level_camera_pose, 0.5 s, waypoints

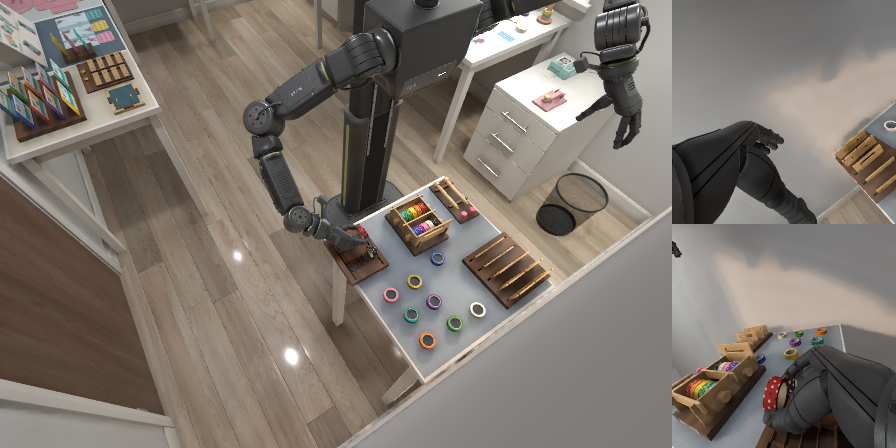R 86 914 548, 73 53 44, 55 -5 -84, 24, tips 13 14 104, 13 62 105, 5 37 53, -8 36 47, -18 35 43. L 585 549 599, 0 100 0, -53 0 85, 81, tips 13 10 103, 18 -89 104, 3 -90 105, -11 -90 102, -24 -88 86. Base. Camera 986, 1 84 54, 100 -1 0
R521729387573553544555495416024t500500500i500500500m500500500r500500500l500500500 L646637400500600500447500585081t500500500i500500500m500500500r500500500l500500500 B500500500

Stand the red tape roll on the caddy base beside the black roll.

R518732389574550545552499414009t501516497i502484497l501499501
